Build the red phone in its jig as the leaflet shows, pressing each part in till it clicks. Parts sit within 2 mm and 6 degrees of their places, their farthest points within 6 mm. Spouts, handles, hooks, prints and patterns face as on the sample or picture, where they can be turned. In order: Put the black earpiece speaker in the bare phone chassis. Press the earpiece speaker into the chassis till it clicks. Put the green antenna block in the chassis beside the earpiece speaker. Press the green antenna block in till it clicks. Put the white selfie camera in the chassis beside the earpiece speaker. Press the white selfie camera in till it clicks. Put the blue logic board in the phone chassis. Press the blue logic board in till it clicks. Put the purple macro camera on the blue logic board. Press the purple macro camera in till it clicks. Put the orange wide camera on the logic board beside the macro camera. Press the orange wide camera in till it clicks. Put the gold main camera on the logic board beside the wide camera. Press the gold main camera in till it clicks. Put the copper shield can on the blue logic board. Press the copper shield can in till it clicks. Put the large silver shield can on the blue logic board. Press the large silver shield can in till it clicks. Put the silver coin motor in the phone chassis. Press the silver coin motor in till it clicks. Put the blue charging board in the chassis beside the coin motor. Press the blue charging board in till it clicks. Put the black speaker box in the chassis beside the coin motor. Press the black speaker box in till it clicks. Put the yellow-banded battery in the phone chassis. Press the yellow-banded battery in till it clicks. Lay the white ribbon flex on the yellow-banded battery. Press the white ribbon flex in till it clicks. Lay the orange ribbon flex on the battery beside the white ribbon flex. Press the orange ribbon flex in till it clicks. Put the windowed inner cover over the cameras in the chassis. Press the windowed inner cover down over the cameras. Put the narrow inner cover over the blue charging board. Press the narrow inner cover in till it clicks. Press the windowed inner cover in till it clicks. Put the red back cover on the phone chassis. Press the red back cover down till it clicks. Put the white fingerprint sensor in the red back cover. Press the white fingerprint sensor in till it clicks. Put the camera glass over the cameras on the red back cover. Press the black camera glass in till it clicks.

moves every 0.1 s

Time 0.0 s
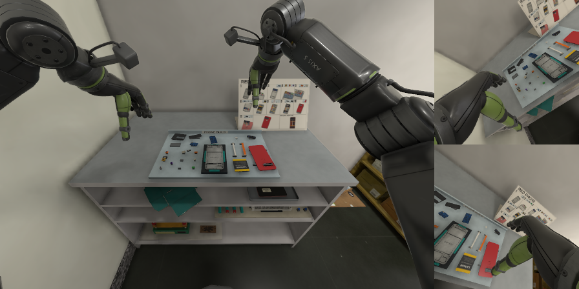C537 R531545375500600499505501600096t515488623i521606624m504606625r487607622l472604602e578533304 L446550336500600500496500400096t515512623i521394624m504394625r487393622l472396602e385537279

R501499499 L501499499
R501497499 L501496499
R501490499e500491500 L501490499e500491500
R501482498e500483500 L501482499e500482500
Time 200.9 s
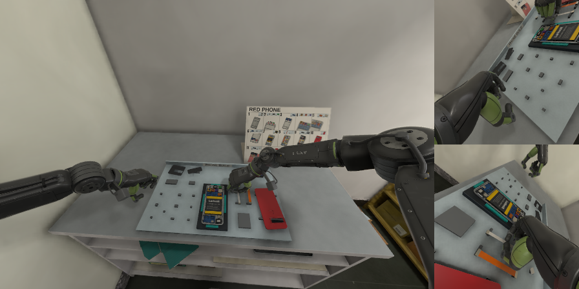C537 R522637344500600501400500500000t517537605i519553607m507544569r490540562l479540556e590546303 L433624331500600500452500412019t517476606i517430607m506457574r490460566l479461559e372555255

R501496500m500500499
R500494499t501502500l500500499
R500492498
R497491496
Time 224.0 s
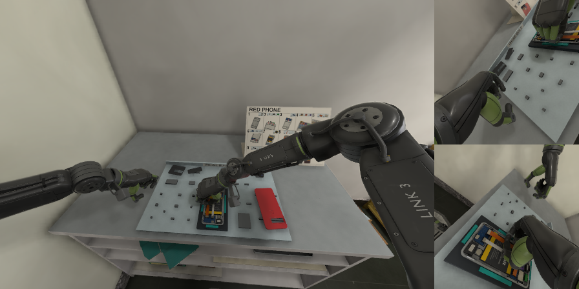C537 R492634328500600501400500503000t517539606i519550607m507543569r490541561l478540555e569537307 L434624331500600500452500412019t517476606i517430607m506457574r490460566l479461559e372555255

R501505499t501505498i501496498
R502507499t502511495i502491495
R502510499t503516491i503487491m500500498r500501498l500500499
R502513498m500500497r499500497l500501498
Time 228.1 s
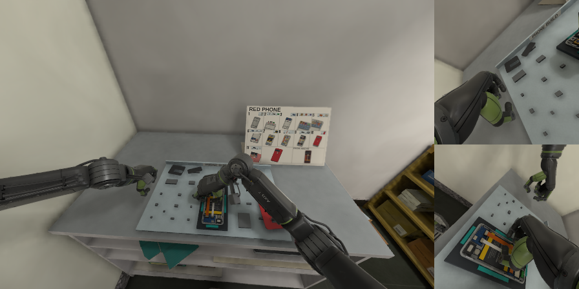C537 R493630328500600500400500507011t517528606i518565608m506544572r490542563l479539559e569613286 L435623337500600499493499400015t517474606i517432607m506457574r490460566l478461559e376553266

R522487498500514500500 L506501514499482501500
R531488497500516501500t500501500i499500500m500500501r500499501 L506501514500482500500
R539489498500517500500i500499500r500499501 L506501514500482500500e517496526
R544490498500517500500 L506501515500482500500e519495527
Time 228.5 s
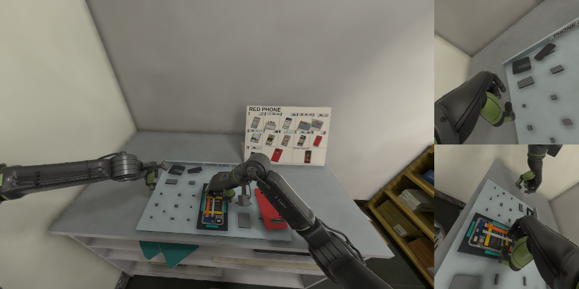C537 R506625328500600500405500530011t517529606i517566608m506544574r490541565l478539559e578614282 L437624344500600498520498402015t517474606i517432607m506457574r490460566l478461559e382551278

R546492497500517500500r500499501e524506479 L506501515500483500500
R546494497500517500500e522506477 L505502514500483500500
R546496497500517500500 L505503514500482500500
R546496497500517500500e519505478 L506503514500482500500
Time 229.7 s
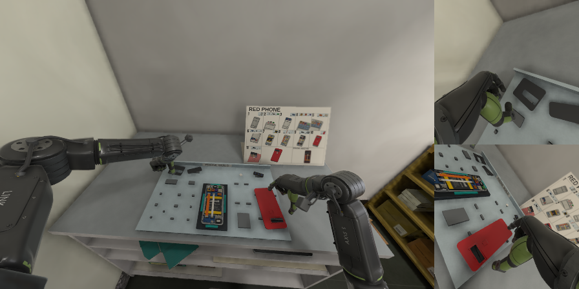C537 R560622327499600500452499588060t517496624i515599626m506544574r490540566l478539559e588626256 L442629364503600497584496446015t517474606i517432607m506457574r490460566l478461559e407555304

R509501499500509499500t498499500e486506498 L504504511500482500500
R503501499500505499500e489504500 L503505509500483499500
R501500499500502500500 L503505506500485499500
L502503503500487500500
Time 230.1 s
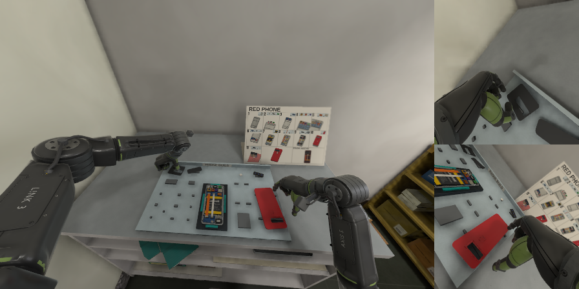C537 R562623327500600501460499592061t515495624i515598625m506544574r490540566l478539559e584628255 L444632368504600498595495469015t517474606i517432607m506457574r490460566l478461559e416558308

L501501501500491500500
R499499499 L500500500501495500500
hold
L499499499500499500500
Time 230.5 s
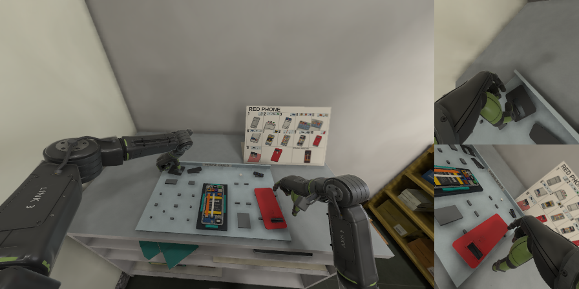C537 R562623327500600500460500592061t515495624i515598625m506544574r490540566l478539559e584628255 L444632369504600499598496478015t517474606i517432607m506457574r490460566l478461559e418559309

hold
hold
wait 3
R499499500
L499498499
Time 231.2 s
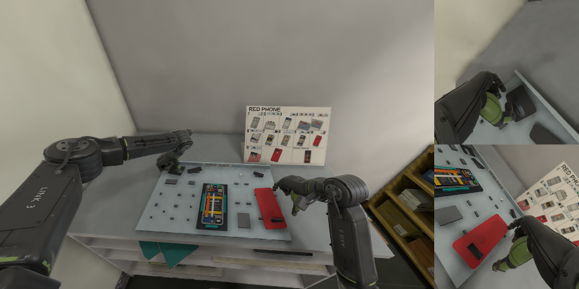C537 R562623327500600500460500592061t515495624i515598625m506544574r490540566l478539559e584628255 L444632369504600498598496479015t517474606i517432607m506457574r490460566l478461559e419559309

hold
hold
hold
L499503502
L498507505
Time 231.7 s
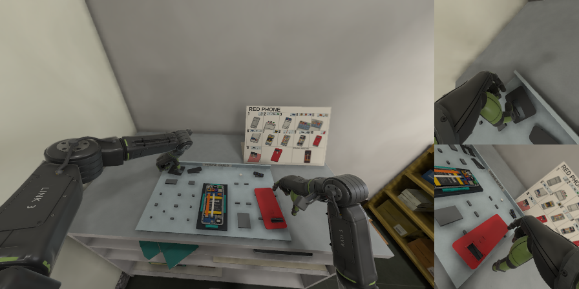C537 R562623327500600500460499592061t515495624i515598625m506544574r490540566l478539559e584628255 L444633370504600498598496479015t517474606i517432607m506457574r490460566l478461559e419560309

L497508505
L497507505501500501500
L499506503
L500505500
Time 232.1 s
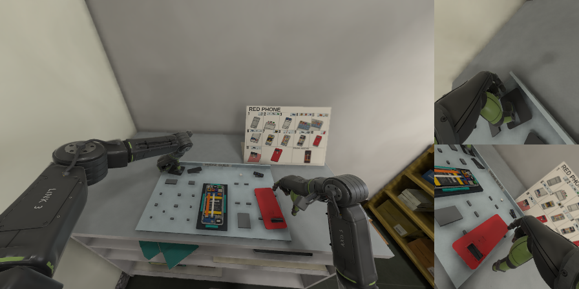C537 R562623327500600500460500592061t515495624i515598625m506544574r490540566l478539559e584628255 L443637372503600499598496479015t517474606i517432607m506457574r490460566l478461559e421562310

L500504499
L499502499
hold
L500499499
L500499499t500495500i500505500
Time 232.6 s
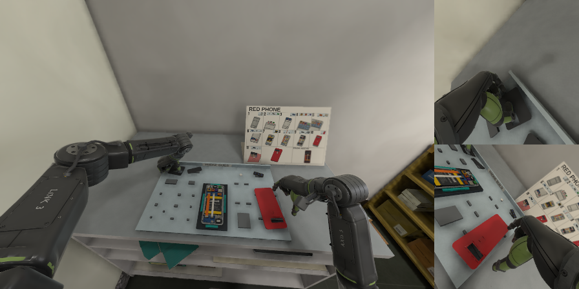C537 R562623327500600500460499592061t515495624i515598625m506544574r490540566l478539559e584628255 L443638372503600499598497479015t517474606i517432607m506457574r490460566l478461559e421563310

hold
hold
L500499499i500505500
Lt500501499i500502499
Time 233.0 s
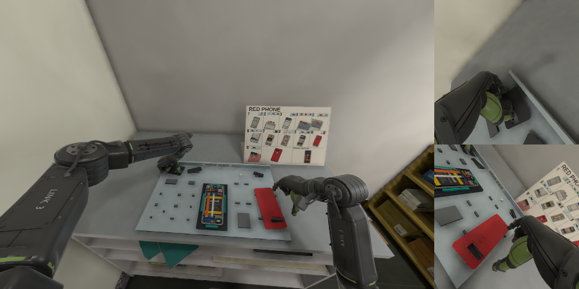C537 R562623327500600500460499592061t515495624i515598625m506544574r490540566l478539559e584628255 L443638372503600499598497479009t517470607i517435608m506457574r490460566l478461559e421563310

Lm500500497r500500498l501500498
Lt501498499i501503499r500500497
Lm500500497l501500497
Li500502500m500500497r500500497
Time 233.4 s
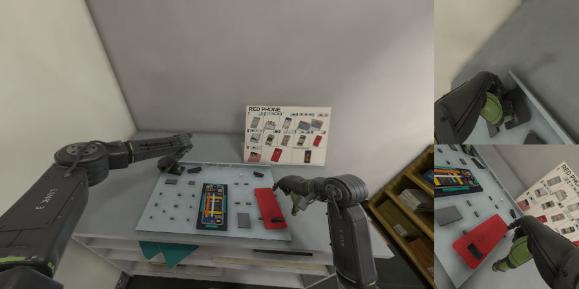C537 R562623327500600500460500592061t515495624i515598625m506544574r490540566l478539559e584628255 L443638372503600499598497479010t517471606i518437608m506457571r490460563l479461557e421563310

Lr500499498l500499498
Lt500498499m500500498r500499498
hold
L500498499
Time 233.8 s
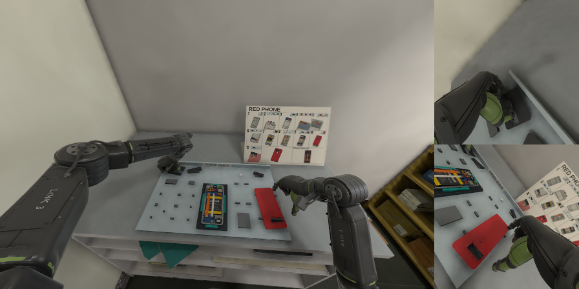C537 R562623327500600500460499592061t515495624i515598625m506544574r490540566l478539559e584628255 L443638372503600499598497479009t517471607i518436608m507457568r490459561l479460555e421563310

L500496499
L500493499
L500492499500501499500
L500492498500505499500t500498499i501504498r500499499
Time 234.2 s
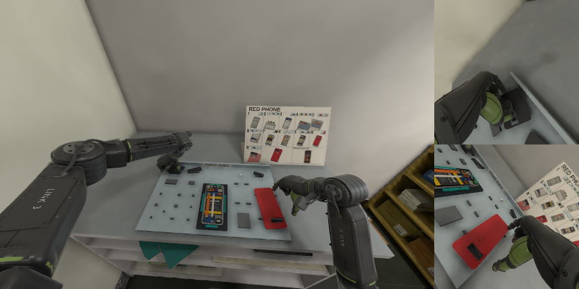C537 R562623327500600500460499592061t515495624i515598625m506544574r490540566l478539559e584628255 L443636372504600499597496477009t518470606i518436608m507457568r490459561l479460555e420562310

L502493498500510500500e495492499
L505494497500514501500
L507494496500517500500
L510495493500519500500
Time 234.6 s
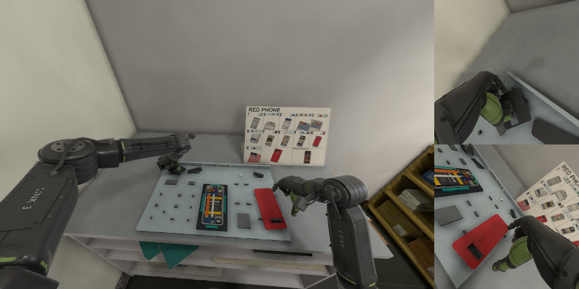C537 R562623327500600500460500592061t515495624i515598625m506544574r490540566l478539559e584628254 L445634370503600498590496456009t517470606i518437608m507457568r490459560l479460555e416559308

L513494492500519500500
L514494492500518500500
L514495492500518500500
L514497492500518500500e493494497
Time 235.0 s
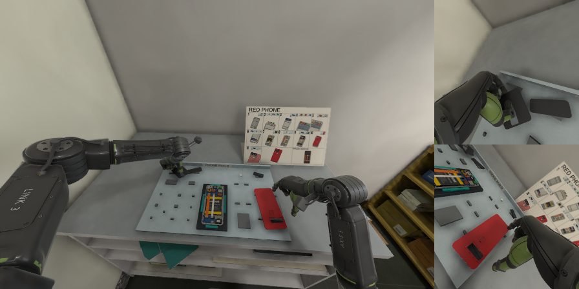C537 R562623327500600500460500592061t515495624i515598625m506544574r490540566l478539559e584628254 L451632367502600497574496433009t517470606i518437608m507457568r490459560l479460555e412558307

L514497492500518500500e495493497
L514497492500518500500
L514497492500518500500
R500498499 L514496492500518499500
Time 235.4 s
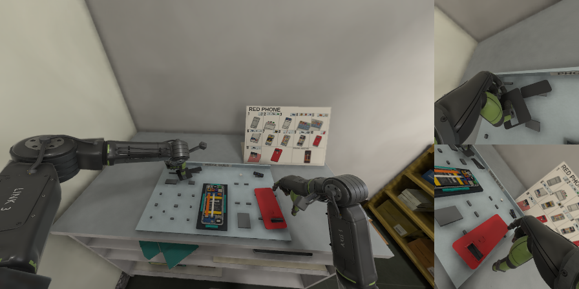C537 R562623327500600500460499592061t515495624i515598625m506544574r490540566l478539559e584628255 L458631364501600496553496416009t517470606i518437608m507457568r490459560l479460555e410555305

L514497492500518499500
L514498492500518500500
L515498492500518500500
L515498492500518500500e497495498
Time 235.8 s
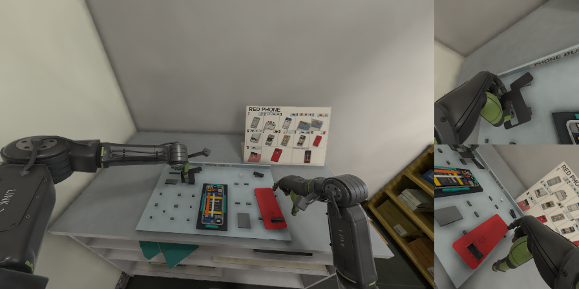C537 R562623327500600500460499592061t515495624i515598625m506544574r490540566l478539559e584628255 L464630361501600496528496404009t517470606i518437608m507457568r490459560l479460555e408554304

L514498492500518500500
L514498491500519500500
L514498492500518499500
L514499492500518499500
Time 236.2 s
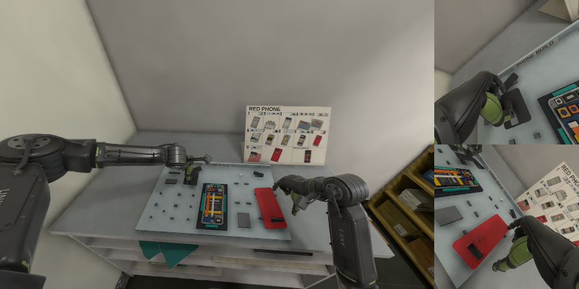C537 R562622327500600501460499592061t515495624i515598625m506544574r490540566l478539559e584628256 L470630358500600495501495400009t517470606i518437608m507457568r490459560l479460555e406553303

L515499492500518500500
L515498492500518500500e500497500
L515498492500518500500e500495500
L515499492500518500500e502497501
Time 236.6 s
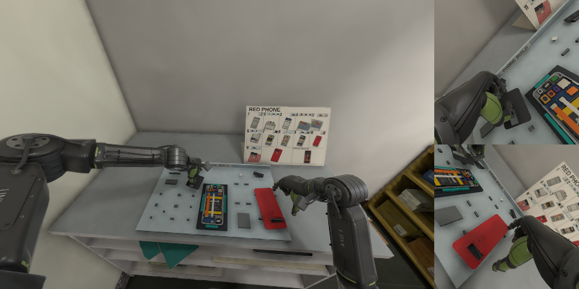C537 R562623327500600500460500592061t515495624i515598625m506544574r490540566l478539559e584628255 L477630355498600495474495404009t517470606i518437608m507457568r490459560l479460555e406552303

L515500491500518500500e502497501
L514499491500518499500
L514498492500518499500
L515498492500518500500
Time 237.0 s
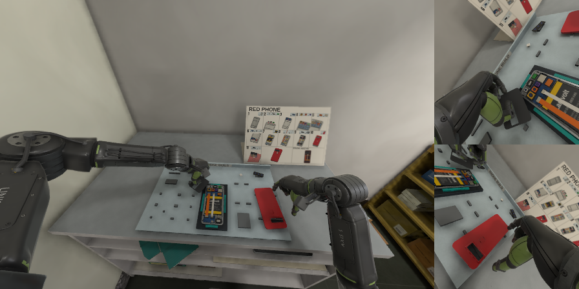C537 R562623327500600500460500592061t515495624i515598625m506544574r490540566l478539559e584628255 L483630352497600496448495414009t517470606i518437608m507457568r490459560l479460555e407551303

L515499492501519500500
L515499492500518500500
L515499492500518500500e508495504
L515499491500518500500e511493505
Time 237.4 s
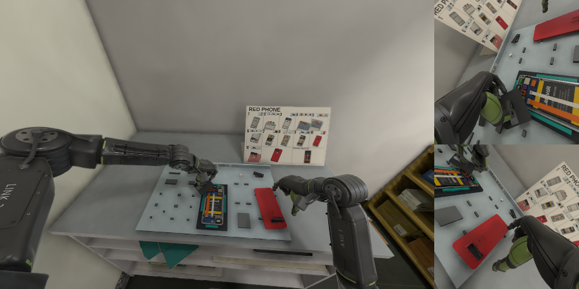C537 R562623327500600500460499592061t515495624i515598625m506544574r490540566l478539559e584628255 L490630349496600497427495432009t517470606i518437608m507457568r490459560l479460555e410550305

L514500491500518500500
L515500491500519500500
L515500492500519500500
L515500491500518500500
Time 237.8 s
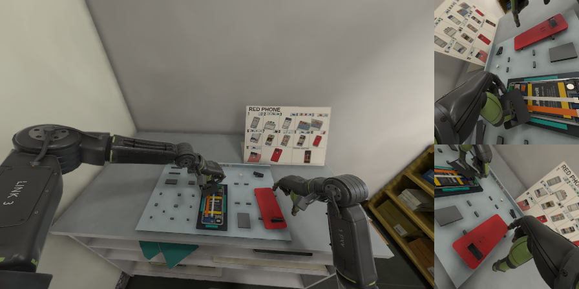C537 R562623327500600500460499592061t515495624i515598625m506544574r490540566l478539559e584628255 L497630346495600498411495455009t517470606i518437608m507457568r490459560l479460555e414549307

L514501491500518500500
L513501492500519500500
L512501493500519499500e509511504
L508501494500517500500e508512504
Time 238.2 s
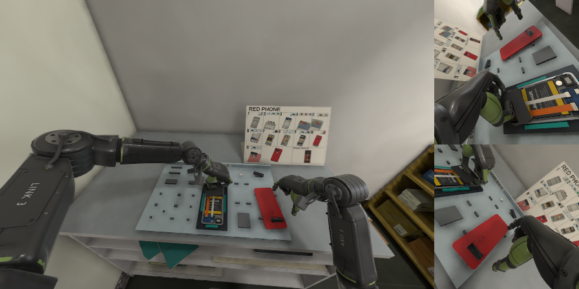C537 R562622327500600500460499592061t515495624i515598625m506544574r490540566l478539559e584628255 L502631343495600499402495480009t517470606i518437608m507457568r490459560l479460555e417553309

L506501496500514500500e505513502
L503501498500511500500
L500501498500507500500
hold
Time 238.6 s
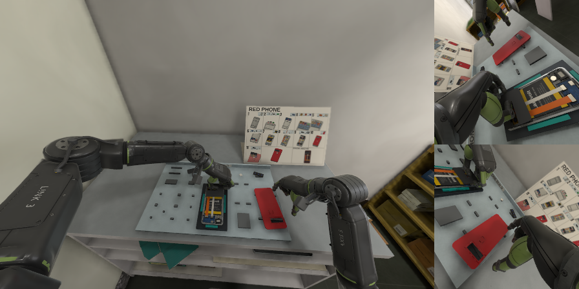C537 R562623327500600500460500592061t515495624i515598625m506544574r490540566l478539559e584628255 L503632342495600499400495494009t517470606i518437608m507457568r490459560l479460555e419558309

L500499499501501500500
hold
L500499499500500500500
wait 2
L499500499
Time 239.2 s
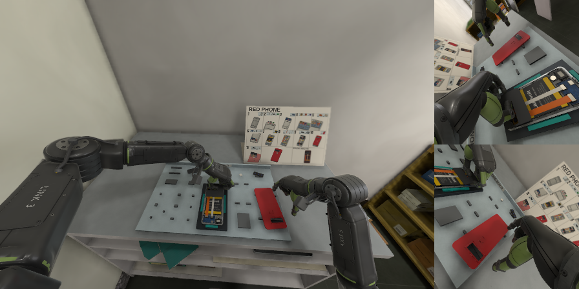C537 R562623327500600500460499592061t515495624i515598625m506544574r490540566l478539559e584628255 L504632342495600500400495495009t517470606i518437608m507457568r490459560l479460555e419559310

L499502499500499500500
L499503499
L499503499
L499502499
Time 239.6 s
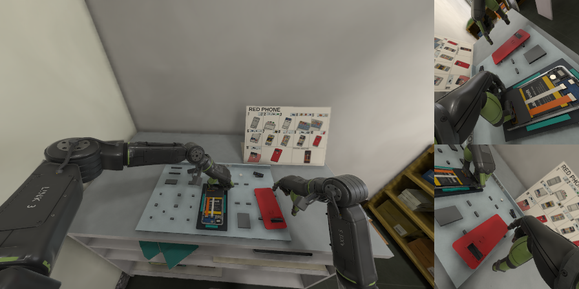C537 R562623327500600500460499592061t515495624i515598625m506544574r490540566l478539559e584628255 L503634342495600499400495494009t517470606i518437608m507457568r490459560l479460555e419559310

L500501499
hold
Li500502499
L499500499496500500500t500499500i500501500
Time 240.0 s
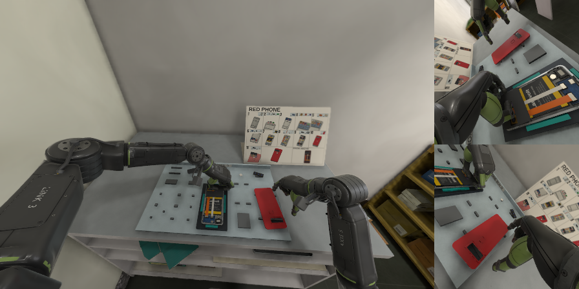C537 R562623327500600500460499592061t515495624i515598625m506544574r490540566l478539559e584628255 L503634342495600499400495494009t517470606i518436608m507457568r490459560l479460555e419560310

L498500500493500499500t500501500i500499500
L499499500495499499500t500502500i500498500
Lt500501500i500499500
L501498499t500503500i500497500
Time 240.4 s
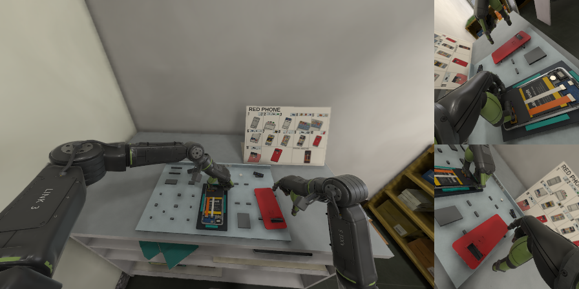C537 R562623327500600500460500592061t515495624i515598625m506544574r490540566l478539559e584628255 L503634342496600492400495493011t517472606i518435608m507457568r490459560l479460555e420562310

L502499499t500503500i500497500m500500502r500500502l500500501
Li499497500m500500504l500501502
Lm500500504l500501503
L499498499m500500503r500500502
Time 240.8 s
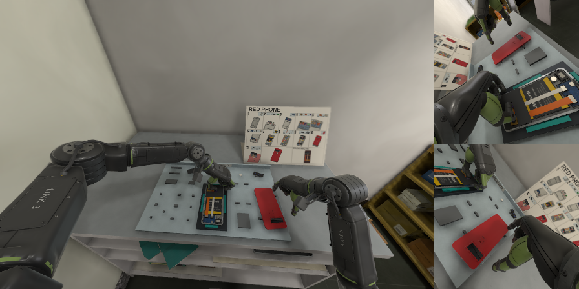C537 R562623327500600500460499592061t515495624i515598625m506544574r490540566l478539559e584628255 L504634342496600493400495493015t517474606i517432608m506457572r490459562l478461557e420562310

L499497499m500500502r500500502l500500502
L500497499
Lr500500502
Ll501500501
Lr500501501
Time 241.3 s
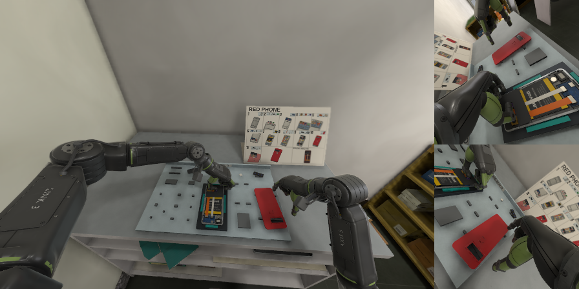C537 R562623327500600500460499592061t515495624i515598625m506544574r490540566l478539559e584628255 L504634342496600493400495493016t517474606i517432608m506457574r490459565l479461559e420561310

L499499499r500501501
L495498497501500500500
L491498495503500499500
L489499494503500498500
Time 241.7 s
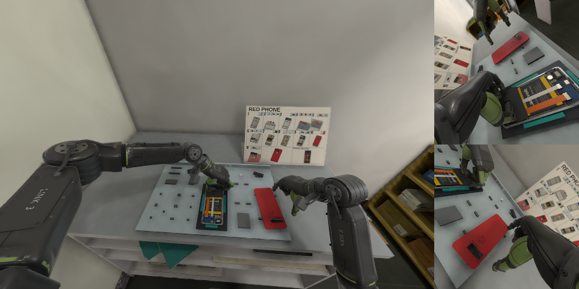C537 R562623327500600500460499592061t515495624i515598625m506544574r490540566l478539559e584628255 L501633341497600495400497493016t517474606i517432608m506457574r490460566l479461560e417561309

L489499494503500498500
L489499494503500498500e488497495
L491499494503500498500
L494500496
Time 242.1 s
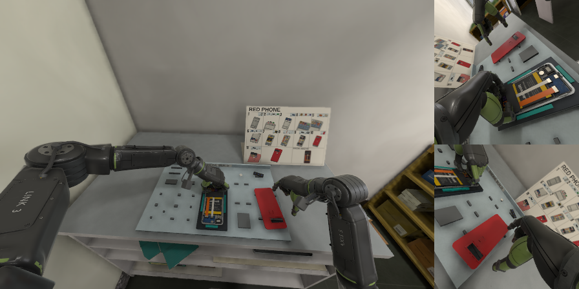C537 R562623327500600500460499592061t515495624i515598625m506544574r490540566l478539559e584628255 L498634339500600499400500493016t517474606i517432608m506457574r490460566l479461560e412560306

L498501498501500500500
L500501499
L500502499500501500500
L500501499500502500500
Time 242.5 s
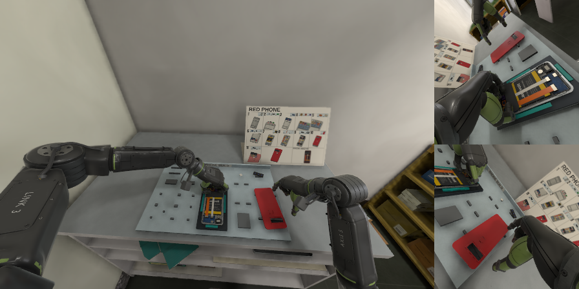C537 R562623327500600500460499592061t515495624i515598625m506544574r490540566l478539559e584628255 L497634339500600500400500494015t517474606i517432607m506457574r490460566l479461560e411560306

L500501498500503500500
L500500498500504500500
L500500499500504500500
hold
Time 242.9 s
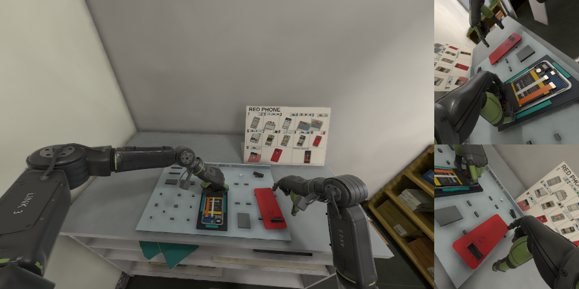C537 R562623327500600500460500592061t515495624i515598625m506544574r490540566l478539559e584628255 L498634339500600500400500499015t517474606i517433607m506457574r490460566l479461560e411562306

hold
L499501499
L499502499i500499501
L499506499
L499510499
L499515499i499498502
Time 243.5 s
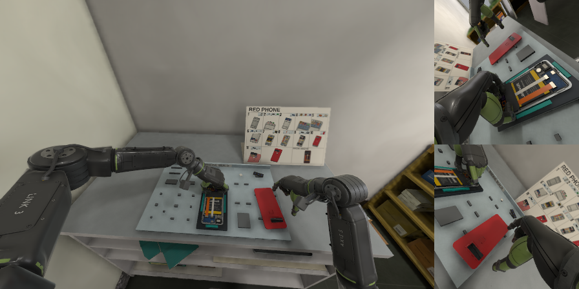C537 R562623327500600501460499592061t515495624i515598625m506544574r490540566l478539559e584628255 L498635340501600500400501499015t517474606i518432607m506457574r490460566l479461560e412562307

L499518499
L499520498
L498521498i500498502
Lt500497501i500503501m500500499r500500498l500500499
